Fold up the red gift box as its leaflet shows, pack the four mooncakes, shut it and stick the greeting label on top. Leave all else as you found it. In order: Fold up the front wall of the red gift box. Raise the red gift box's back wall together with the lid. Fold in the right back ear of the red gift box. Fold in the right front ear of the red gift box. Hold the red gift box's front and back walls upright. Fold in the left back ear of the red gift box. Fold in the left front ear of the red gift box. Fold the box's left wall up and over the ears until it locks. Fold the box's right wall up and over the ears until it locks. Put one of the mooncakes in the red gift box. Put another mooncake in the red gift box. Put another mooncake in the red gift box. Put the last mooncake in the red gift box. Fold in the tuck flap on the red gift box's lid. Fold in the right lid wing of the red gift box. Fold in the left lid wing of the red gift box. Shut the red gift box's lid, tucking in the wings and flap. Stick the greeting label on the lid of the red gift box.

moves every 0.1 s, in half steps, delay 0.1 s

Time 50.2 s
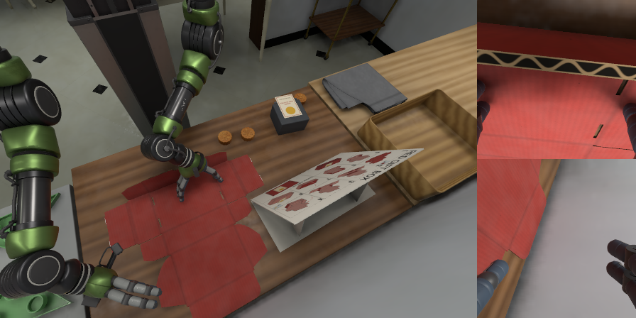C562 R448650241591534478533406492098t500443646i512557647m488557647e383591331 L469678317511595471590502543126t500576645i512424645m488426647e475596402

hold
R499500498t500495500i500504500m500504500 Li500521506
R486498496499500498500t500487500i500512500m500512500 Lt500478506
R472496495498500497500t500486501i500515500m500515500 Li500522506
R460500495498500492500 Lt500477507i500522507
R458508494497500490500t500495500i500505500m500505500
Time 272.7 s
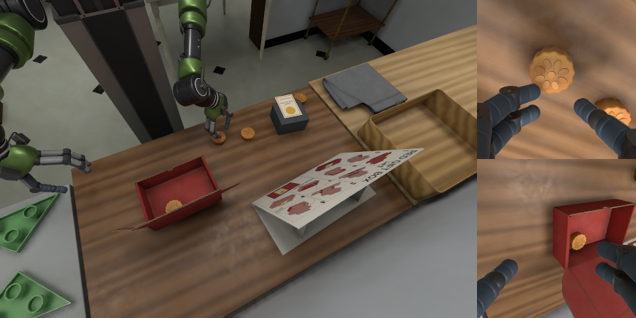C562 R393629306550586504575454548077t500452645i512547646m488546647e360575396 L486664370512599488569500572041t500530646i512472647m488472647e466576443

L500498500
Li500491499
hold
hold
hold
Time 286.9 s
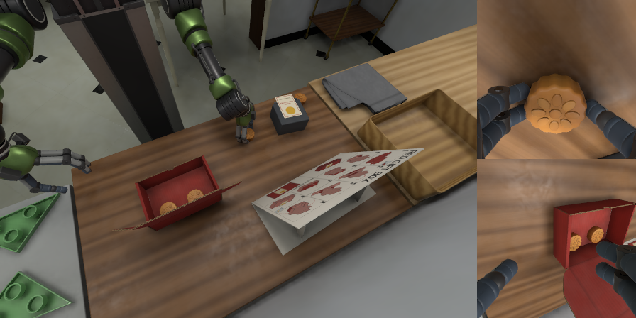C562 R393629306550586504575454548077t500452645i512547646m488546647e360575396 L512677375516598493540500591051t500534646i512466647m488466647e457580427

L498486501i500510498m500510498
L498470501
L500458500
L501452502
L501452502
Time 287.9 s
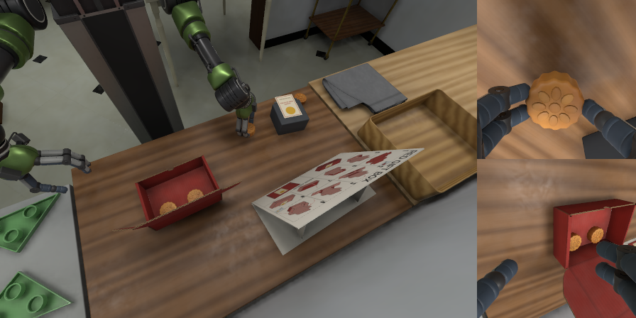C562 R393629306550586504575454548077t500452645i512547646m488546647e360575396 L512667375516598493540500591047t500532645i512467646m488468646e455579431

L500498500
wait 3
L496468489500506500500
L490440471500512500500
L480424445500526500500
L472430422500536500500
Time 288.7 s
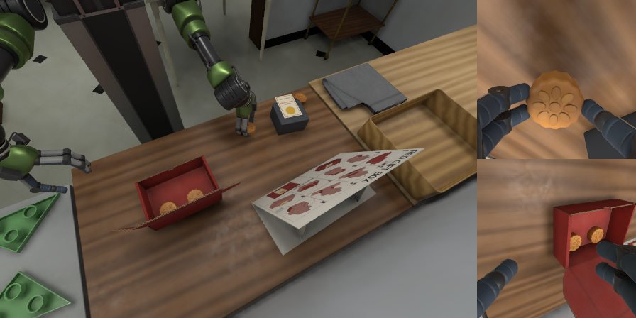C562 R393629306550586504575454548077t500452645i512547646m488546647e360575396 L511663374516598493542500591047t500532645i512467646m488468646e455579432

L461446403497544499500
L455462392497548499500
L448476387496550498500
L445486386496550498500
L442492386495550498500
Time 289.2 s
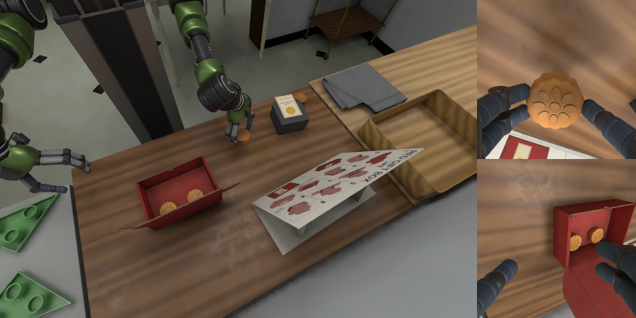C562 R393629306550586504575454548077t500452645i512547646m488546647e360575396 L504652356514598488566500575047t500532645i512467646m488468646e461580430

L440494387495550498500
L433496393495546498500
L421496402496540498500
L403498422497528499500
L386498441
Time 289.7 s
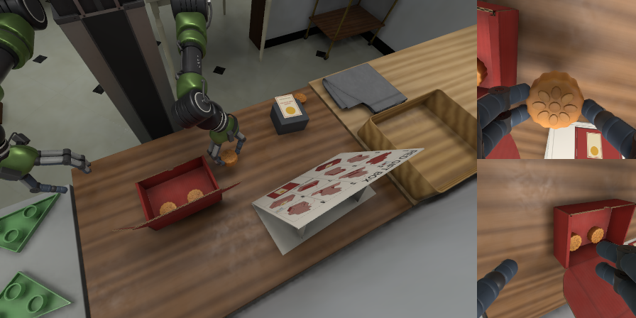C562 R393629306550586504575454548077t500452645i512547646m488546647e360575396 L492652334511598482586500551047t500532645i512467646m488468646e466581420

L371500456498508501500
L363500465
L359500470
L356500469
L356498469
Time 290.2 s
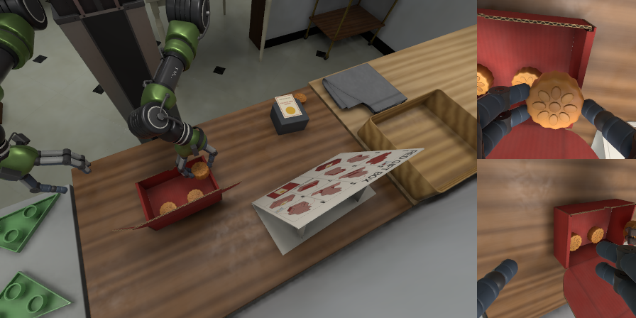C562 R393629306550586504575454548077t500452645i512547646m488546647e360575396 L468652323511597480590499544047t500532645i512467646m488468646e466582409

L360502469
L379516472
L404538476504500502500
L442566482505500504500
L473590485507500505500
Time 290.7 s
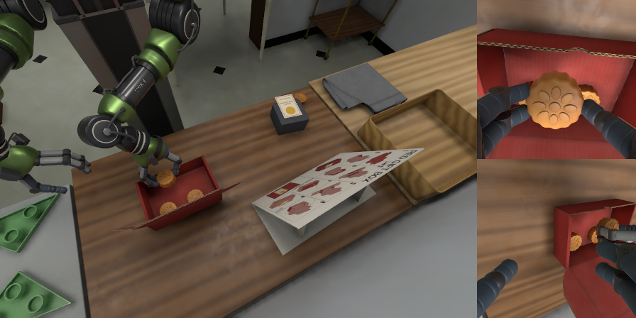C562 R393629306550586504575454548077t500452645i512547646m488546647e360575396 L443654317511597480590499544047t500532645i512467646m488468646e458580396

L494598490
L502592495505500504500
L503578498
L503562501
L501542502501500502500
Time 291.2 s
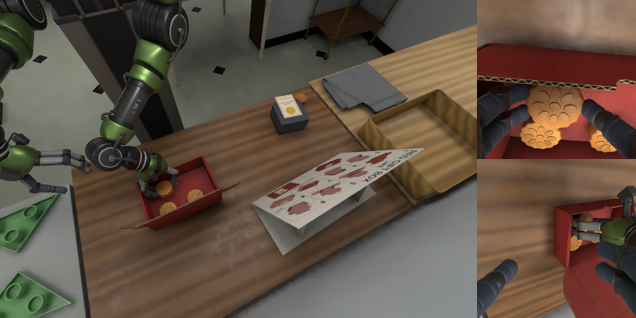C562 R393629306550586504575454548077t500452645i512547646m488546647e360575396 L439672315508598484590500544047t500532645i512467646m488468646e453576384

hold
hold
hold
hold
hold
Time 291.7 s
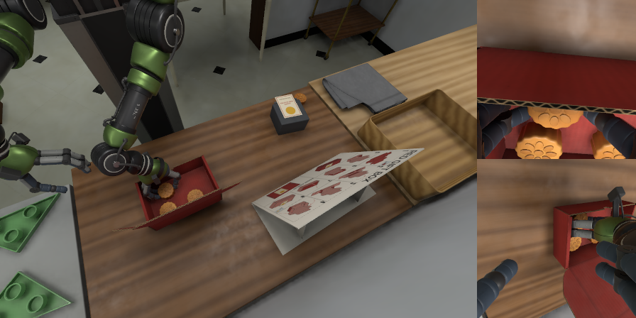C562 R393629306550586504575454548077t500452645i512547646m488546647e360575396 L439675314508598484590500544047t500532645i512468645m488469646e451575381

Lt500494499i500504500m500504500
L501510506t500499500i500500501m500500501
Lt500501500i500498500m500498500
Lt500502500i500498500m500498500
Lt500503500i500497499m500497499
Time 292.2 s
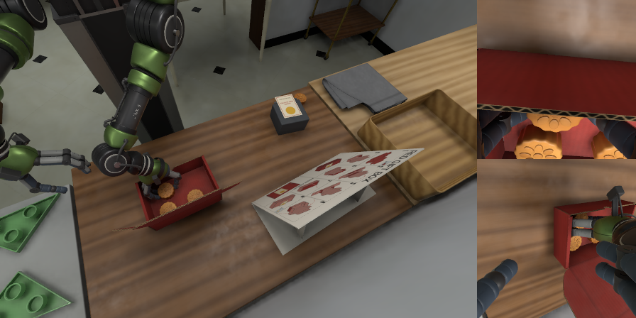C562 R393629306550586504575454548077t500452645i512547646m488546647e360575396 L439677315508598484590500544050t500534645i512466646m488467646e451575381

Lt500508500i500492500m500492500
Lt500517501i500484501m500482500
Lt500518501i500482501m500482501
Li500484500m500488500
Li500488500m500494500
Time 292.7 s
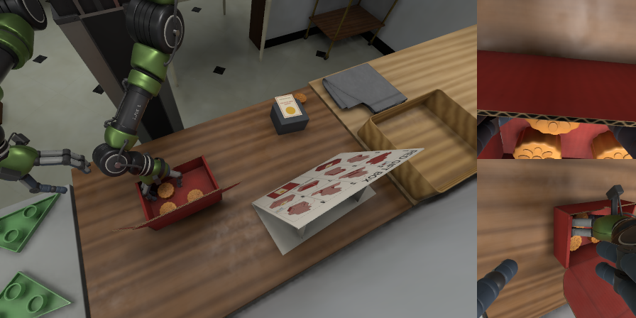C562 R393629306550586504575454548077t500452645i512547646m488546647e360575396 L439677315508598484590500544081t500550646i512452647m488451647e451575381

Li500492500
Li500494499m500499500
hold
hold
L501484502i500499500
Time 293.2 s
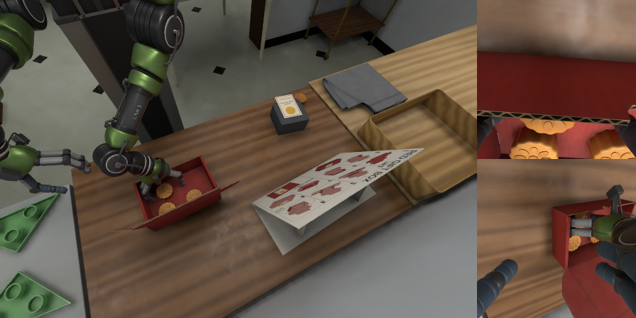C562 R393629306550586504575454548077t500452645i512547646m488546647e360575396 L439677315508598484590500544095t500555646i512442647m488446647e451575381

L504456502
L506424506497500499500i500501500
L505396513495500498500i500502500
L517390522494498497500i500504500
L538398531
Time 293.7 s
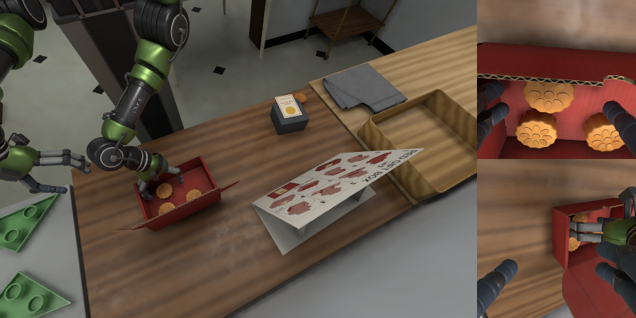C562 R393629306550586504575454548077t500452645i512547646m488546647e360575396 L440668315508598483590500544094t500555646i512442646m488446647e454578387

L575422538i500503500
L611448545502500499500
L639470550505500502500
L652482554506500503500
L660488554508500502500
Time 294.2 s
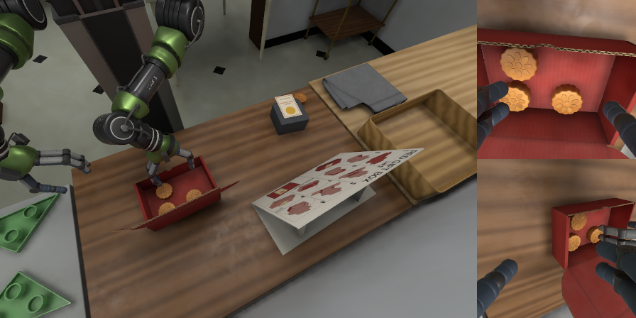C562 R393629306550586504575454548077t500452645i512547646m488546647e360575396 L454653322508598482590500544093t500555646i512446646m488445647e463581403

L660488554508500502500
L657488558507498501500
L653488563505494502500
L644488575505486502500
L634488590505472502500
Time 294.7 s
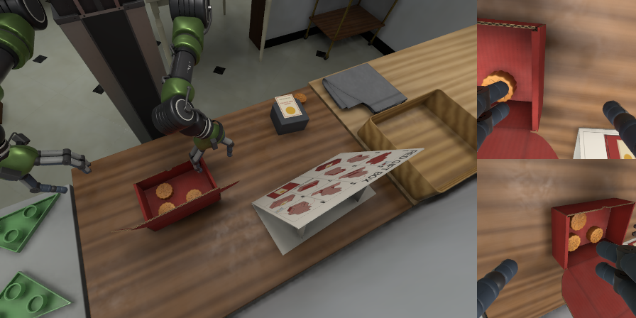C562 R393629306550586504575454548077t500452645i512547646m488546647e360575396 L485651332505599488589501545093t500555646i512446646m488445647e466582416

L624488605504462500500
L616486611503454501500
L612486616503450501500
L610486617503448501500
L610486617504448500500
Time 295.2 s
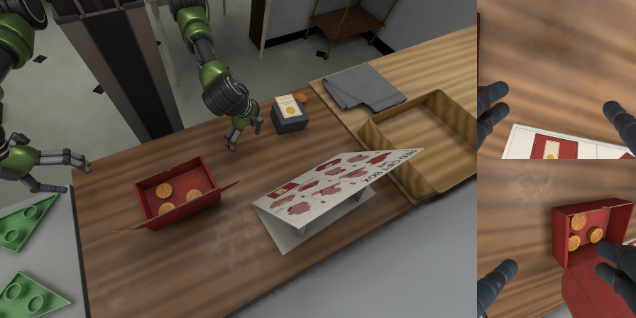C562 R393629306550586504575454548077t500452645i512547646m488546647e360575396 L509648351505599491576502565093t500555646i512446646m488445647e462581424

L608486618504448500500
L608488618504448500500
L608488618504448500500
L606492619504448500500
L604494618503448501500
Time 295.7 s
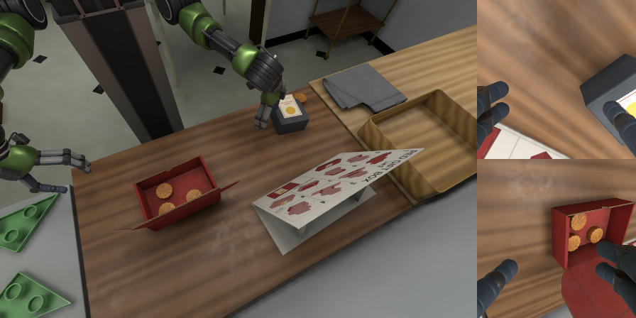C562 R393629306550586504575454548077t500452645i512547646m488546647e360575396 L531646374506600495550501587093t500555646i512446646m488445647e457581421

L601498617503448501500
L597500618503448501500
L595504619502448499500
L592506618502448499500
L591510616502448499500
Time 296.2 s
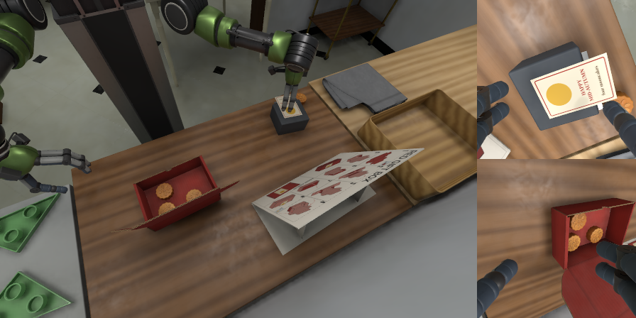C562 R393629306550586504575454548077t500452645i512547646m488546647e360575396 L550645396506600498517501598093t500555646i512446646m488445647e464582413

L588514615502448499500
L582528605503450498500
L575552591502454499500
L560576569502462499500
L540594546502474499500
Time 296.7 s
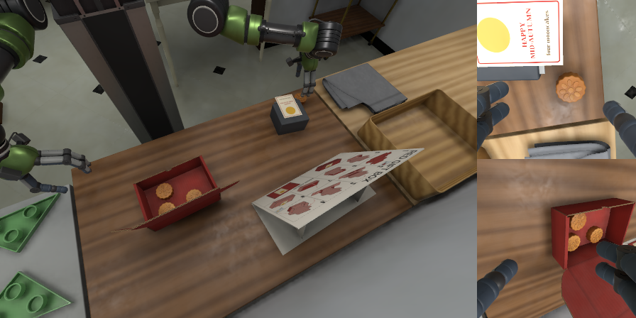C562 R393629306550586504575454548077t500452645i512547646m488546647e360575396 L567650418507600500484501599093t500555646i512446646m488445647e481580410

L521584525502484499500
L507556512
hold
hold
hold
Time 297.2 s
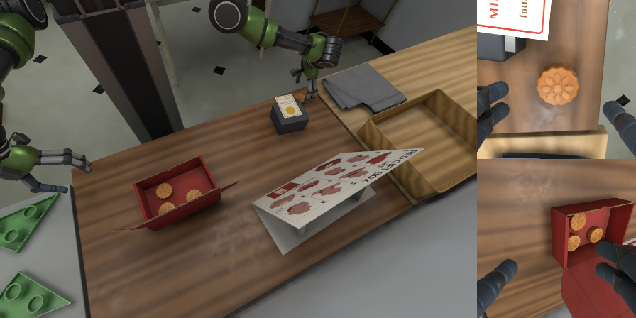C562 R393629306550586504575454548077t500452645i512547646m488546647e360575396 L573664424506600502472500596093t500555646i512446646m488445647e493578411

hold
hold
L499518498t500496500i500506500m500505500
L499536498500498500500
L499550498t500496500i500506500m500505500
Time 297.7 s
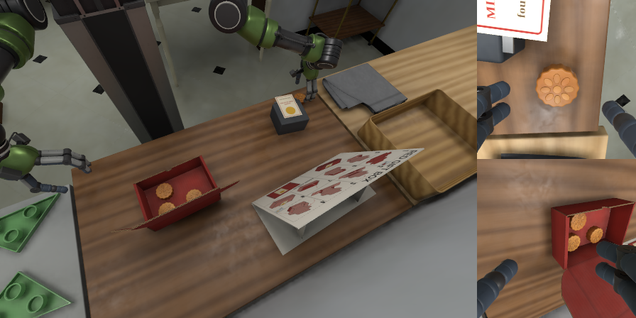C562 R393629306550586504575454548077t500452645i512547646m488546647e360575396 L573665423507600502472500596088t500554646i512449646m488448647e493578411

L499554498t500496500i500506500m500505500
L500554500500498500500t500496500i500506500m500505500
L498552501t500496500i500506500m500505500
L498536501t500495500i500505500m500505500
Lt500495500i500505500m500505500
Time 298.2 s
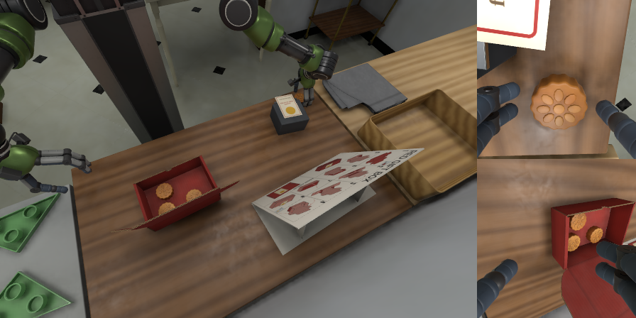C562 R393629306550586504575454548077t500452645i512547646m488546647e360575396 L573676423506600502470500595074t500548646i512457646m488455647e500575410

L497506499t500495500i500505500m500505500
Lt500495500i500505500m500505500
Lt500495500i500505500m500505500
Lt500495500i500505500m500505500
Lt500495500i500505500m500505500
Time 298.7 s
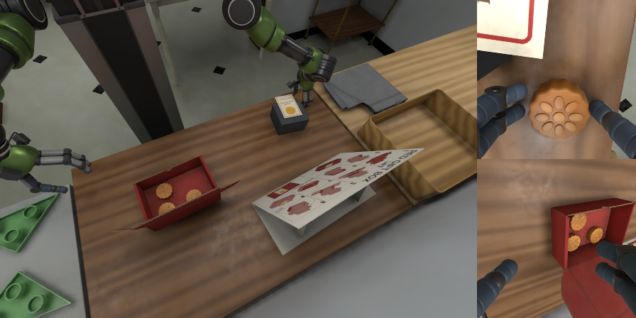C562 R393629306550586504575454548077t500452645i512547646m488546647e360575396 L573678423506600502470500595060t500540646i512464646m488462647e502575410

Lt500495500i500505500m500505500
Lt500495500i500505500m500505500
Lt500499500i500505500m500501500
Lt500497500i500501500m500502500
Lt500492498i500504499m500506499
Lt500487497i500507498m500509498
L498496501t500487497i500509498m500510498
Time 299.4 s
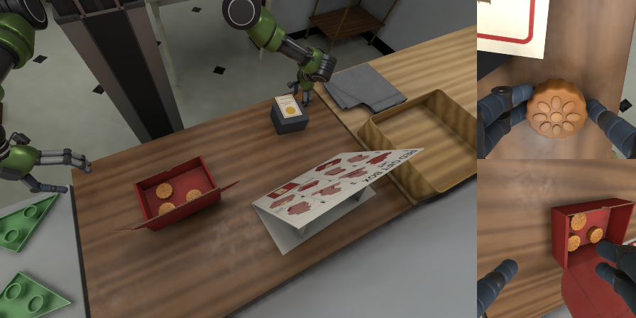C562 R393629306550586504575454548077t500452645i512547646m488546647e360575396 L573678423506600502470500595051t500535646i512469647m488466647e502575410

L498484501i500510498m500511498
L498470501
L498458501
L498452501
L498450501
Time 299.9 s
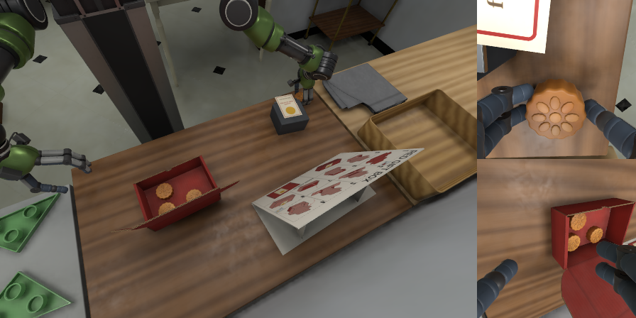C562 R393629306550586504575454548077t500452645i512547646m488546647e360575396 L573674423506600502470500595048t500534645i512470646m488467647e499576410

L498452501
L498464501
hold
hold
hold
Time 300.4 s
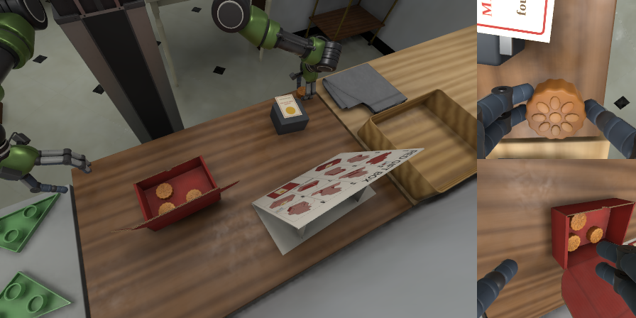C562 R393629306550586504575454548077t500452645i512547646m488546647e360575396 L573667423507600502470500595048t500534645i512470646m488467647e495577410

hold
hold
hold
L498496501
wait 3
L495460498500502500500
L492424493500504500500
L477394479500514500500
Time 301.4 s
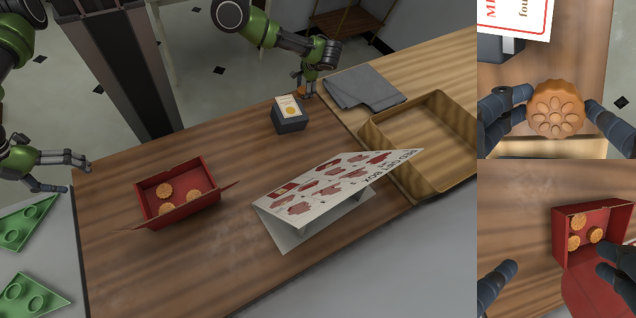C562 R393629306550586504575454548077t500452645i512547646m488546647e360575396 L573664423506600502471500596048t500534645i512470646m488467647e494577410

L458392462500524500500
L435412438500536500500
L420440419500542500500
L406464404500548500500
L402480397500550500500
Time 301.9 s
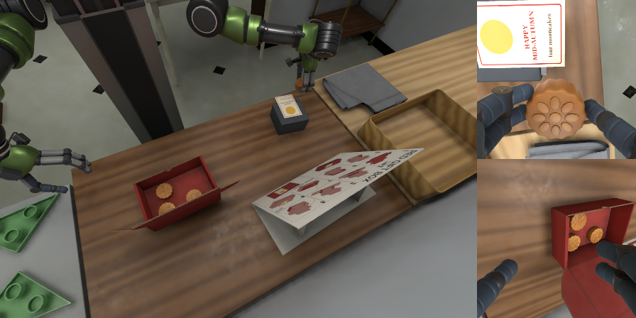C562 R393629306550586504575454548077t500452645i512547646m488546647e360575396 L563647413507600501489500599048t500534645i512470646m488467647e479581410

L399488394498552501500
L399492394498552501500
L398494392498552501500
L397496391497550499500
L394500390497550499500
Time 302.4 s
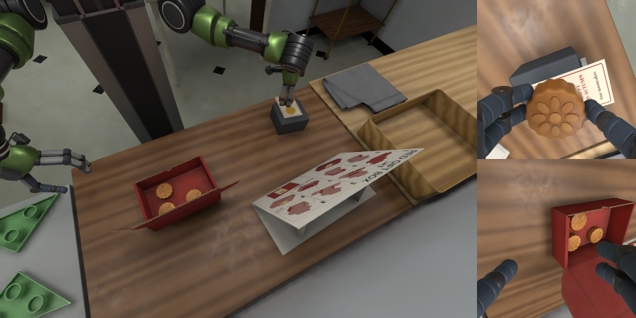C562 R393629306550586504575454548077t500452645i512547646m488546647e360575396 L544645392507600499523499597048t500534645i512470646m488467647e461581415

L393506388497550499500
L392510386497552499500
L391512385495552498500
L389514386495552498500
L390514383495552498500
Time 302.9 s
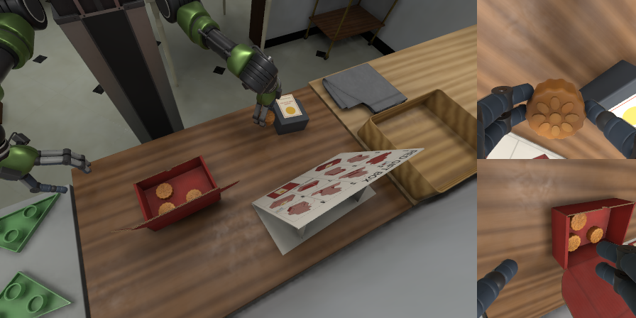C562 R393629306550586504575454548077t500452645i512547646m488546647e360575396 L524646370508600496555499584048t500534645i512470646m488467647e456580424

L390514383496552500500
L390514383496550500500
L389514386497550499500
L388514387497548499500
L381512400497542499500
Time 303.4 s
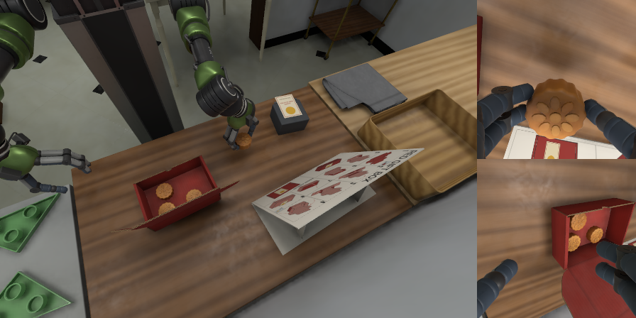C562 R393629306550586504575454548077t500452645i512547646m488546647e360575396 L503649347507599492580499561048t500534645i512470646m488467647e463581424

L376510414496530500500
L366508434497518502500
L360508448
L356506457499504503500
L358508461
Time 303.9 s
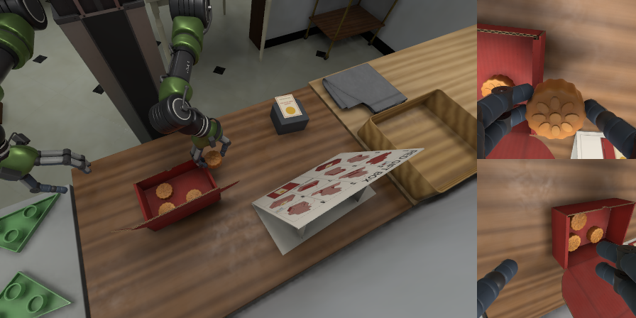C562 R393629306550586504575454548077t500452645i512547646m488546647e360575396 L478650332506599489589499546048t500534645i512470646m488467647e467582416

L375520465
L397540469502500503500
L435568475505500504500
L467590482507500505500
L491600489507500505500
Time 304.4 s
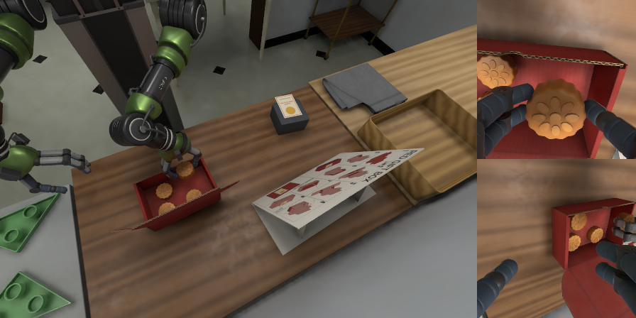C562 R393629306550586504575454548077t500452645i512547646m488546647e360575396 L457658325506599491589499546048t500534645i512470646m488467647e464581404

L501596493
L502582496
L502566499501500502500
L501542502
L499522503
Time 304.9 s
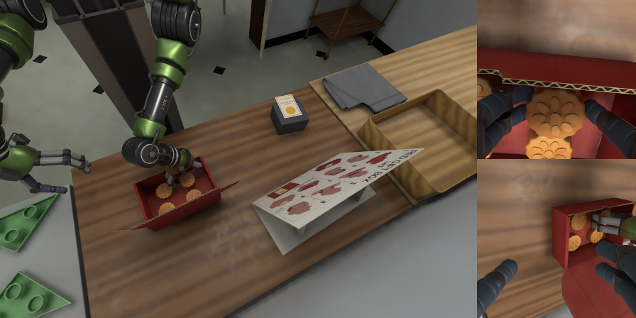C562 R393629306550586504575454548077t500452645i512547646m488546647e360575396 L457675324504600494589500546048t500534645i512470646m488467647e461580393

hold
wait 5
L502498503
hold
L502500503
hold
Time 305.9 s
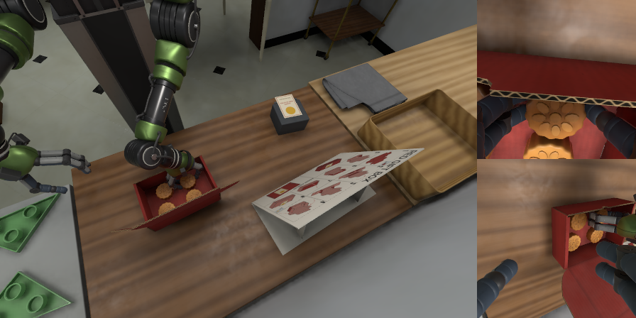C562 R393629306550586504575454548077t500452645i512547646m488546647e360575396 L457677324503600494589500546048t500534645i512470646m488467647e460579392

hold
hold
R507498484512508493500t500504500i500495500m500496500 Lt500492499i500508498m500508498
R515496469524516489500t500505500m500495500 Lt500497500i500503500m500503500
R521494451534522483500t500501500i500499500m500499500 Lt500501500i500499500m500499500
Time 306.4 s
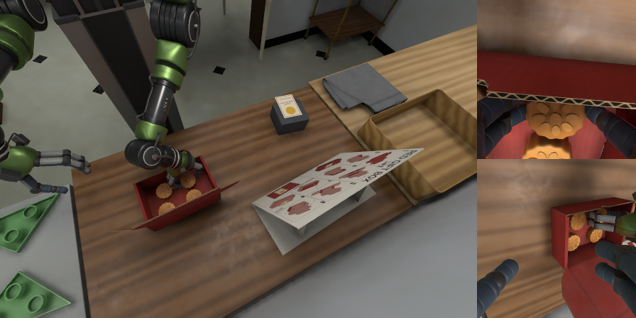C562 R393629305552585506575452546073t500454645i512544646m488544647e361576396 L457677324503600494589500546048t500534645i512470646m488467647e460579392

R524494445540526482500t500505500i500496500m500496500 L500494500t500502500i500498500m500498500
R523494443541526479500t500501500i500499500m500499500 L497474499t500503500i500497500m500497500
R524494445542526481500t500505500i500496500m500496500 L495452496497500499500t500503500i500496500m500496500
R523494448539526480500t500500499i500499500m500499500 L490446487492500498500t500511500i500486500m500489500
R523494448539526480500t500499500 L484452477486500496500t500519500i500479500m500481500
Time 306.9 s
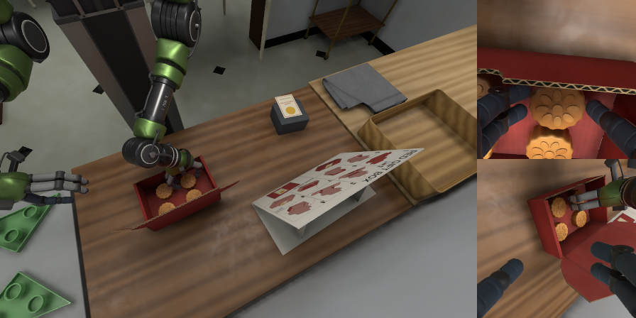C562 R398628294564575517573434518065t500459645i512541646m488541647e366581376 L457673323504600493589500546057t500539645i512465647m488463647e461580393

R523494448539526480500m500501500 L480466465482500492500t500524500i500474500m500476500
R524494445539526480500 L477476456479500491500t500524500i500478500m500476500
R524494445538526478500 L476480449476500490500t500517501i500483500m500483500
R524496445536526478500 L477482451476500490500t500511500i500488500m500488499
R523494448532524475500t500501500 L483486466483500494500t500506499i500492499
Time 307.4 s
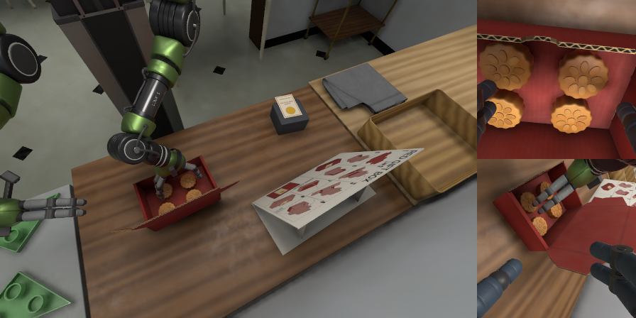C562 R403627284577560522563424486067t500457645i512540646m488541647e368581357 L453667315508598481589501546123t500571646i512432647m488430647e460580394

R523494448529524474500 L490492483489500497500
R524494449528524473500
R524494449529524474500 Li500499500
R526496448531524473500
R525496447534524474500
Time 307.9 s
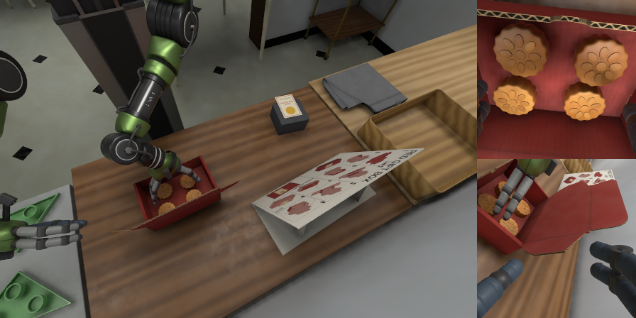C562 R408626273589540519545420461066t500458645i512540646m488541647e367579343 L451665312511596475589502546126t500575645i512426646m488426646e459579393

R526496448537522477500
R523496452537522479500
R517496465529516486500
hold
hold
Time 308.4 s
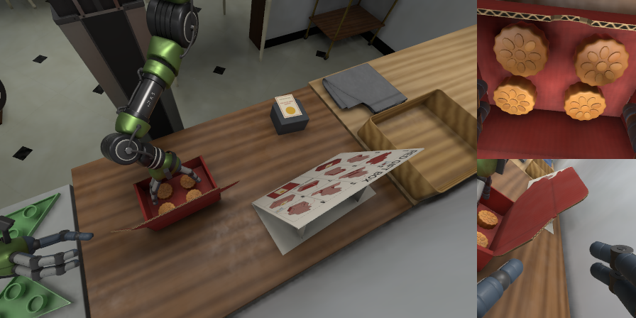C562 R413626263596523514526426438066t500458645i512540646m488541647e366575329 L451665312511596475589502546126t500575645i512426646m488426646e459579393

hold
hold
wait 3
R502498503
hold
hold
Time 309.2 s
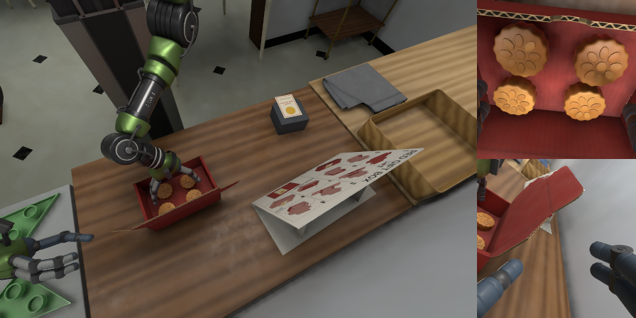C562 R413626263597522513525427436066t500458645i512540646m488541647e366574327 L451665312511596475589502546126t500575645i512426646m488426646e459579393

R512496509500494496500 L505500504t500491500i500509500m500509500
R522498515500490491500 L511500507t500487500i500512500m500512500
R534498520501486490500 L514502508t500488500i500511500m500511500
R539498524502488492500 L517502509t500488500i500511500m500511500
R544498525503492498500 L517502509t500488500i500511500m500511500
R548500528505496502500 L517502509t500488500i500511500m500511500
